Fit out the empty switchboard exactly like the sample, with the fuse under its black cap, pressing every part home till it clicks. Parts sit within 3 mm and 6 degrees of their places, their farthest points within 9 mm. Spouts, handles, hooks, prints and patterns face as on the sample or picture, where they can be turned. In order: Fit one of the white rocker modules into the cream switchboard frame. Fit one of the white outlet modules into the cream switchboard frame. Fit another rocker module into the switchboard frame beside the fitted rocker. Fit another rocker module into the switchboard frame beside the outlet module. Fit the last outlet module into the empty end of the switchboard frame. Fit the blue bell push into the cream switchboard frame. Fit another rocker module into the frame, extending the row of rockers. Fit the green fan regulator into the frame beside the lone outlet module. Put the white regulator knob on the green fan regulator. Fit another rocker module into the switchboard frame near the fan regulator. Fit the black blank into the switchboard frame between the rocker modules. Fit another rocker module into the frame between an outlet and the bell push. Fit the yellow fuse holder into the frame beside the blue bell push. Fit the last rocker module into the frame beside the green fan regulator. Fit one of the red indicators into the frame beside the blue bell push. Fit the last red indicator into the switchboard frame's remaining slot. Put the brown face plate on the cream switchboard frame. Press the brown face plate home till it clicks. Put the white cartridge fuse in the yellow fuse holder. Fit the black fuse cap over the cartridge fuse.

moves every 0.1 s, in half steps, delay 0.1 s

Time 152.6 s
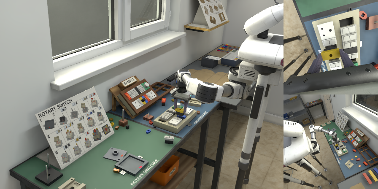C524 R562715670500600500417500556054e577643580

hold
hold
hold
R498506501
R498512501
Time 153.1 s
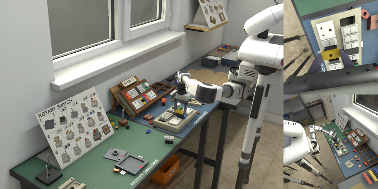C524 R562716670500600500417500556054e576644581

R498516501
R500518500502498499500
R500520500
R500520500500500500500
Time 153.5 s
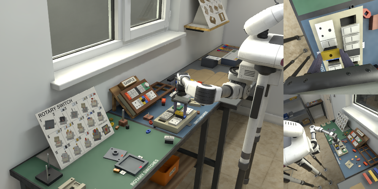C524 R562719670500600501417500556054e575646581

R500520500
R500520500
R500522500
R500522500
